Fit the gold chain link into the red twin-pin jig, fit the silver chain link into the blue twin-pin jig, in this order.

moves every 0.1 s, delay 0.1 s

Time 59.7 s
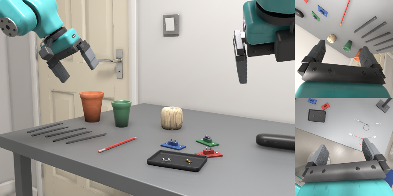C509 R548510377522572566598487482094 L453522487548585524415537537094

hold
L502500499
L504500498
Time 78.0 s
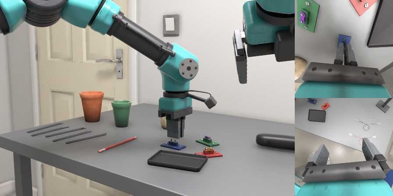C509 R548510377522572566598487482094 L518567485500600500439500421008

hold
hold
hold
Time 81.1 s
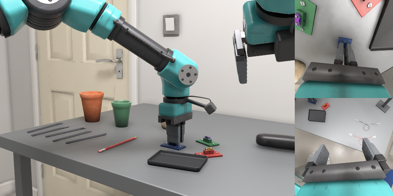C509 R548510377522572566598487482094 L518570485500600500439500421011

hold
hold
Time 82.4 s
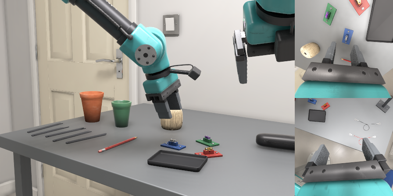C509 R548510377522572566598487482094 L514548483531593519444534424047

L491484495506500490500
L491486495505500490500
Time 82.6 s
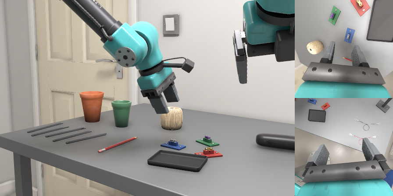C509 R548510377522572566598487482094 L512544482539589524447543426048

L492488495504500491500
L493491496503500494500
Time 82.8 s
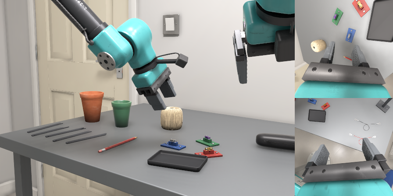C509 R548510377522572566598487482094 L511541481545585527451549428048

L496495498502500496503
L499499500
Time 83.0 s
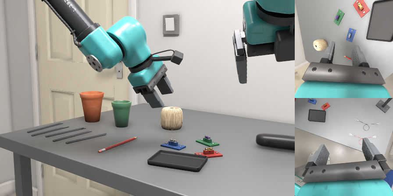C509 R548510377522572566598487482094 L509539480548583529453552429048

hold
hold
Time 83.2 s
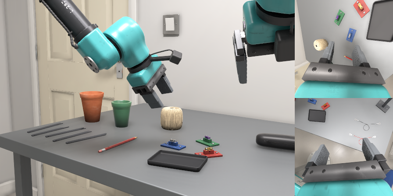C509 R548510377522572566598487482094 L509539480549582529453553429051

hold
hold
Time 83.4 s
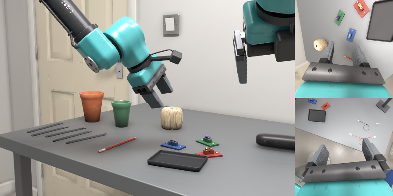C509 R548510377522572566598487482094 L509539480549582529453553429051

hold
hold
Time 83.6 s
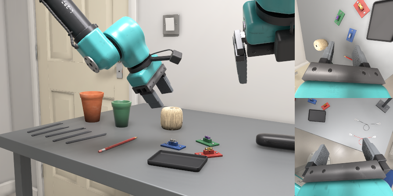C509 R548510377522572566598487482094 L509539480549582529453553429051

hold
hold
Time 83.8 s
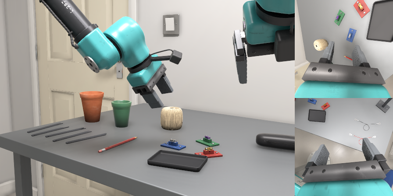C509 R548510377522572566598487482094 L509539480549582529453553429051

done
